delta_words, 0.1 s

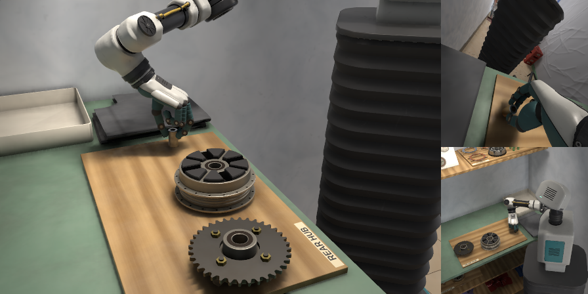R -108 422 946, 0 100 0, 100 0 2, 17, tips 15 30 125, 24 62 125, 6 60 126, -10 40 66, -21 39 59. Base. Camera 471, 0 44 90, 100 0 0

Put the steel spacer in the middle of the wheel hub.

R right 0 close 14t500499500i500495500m500501499r500500499l500500500 B500500500
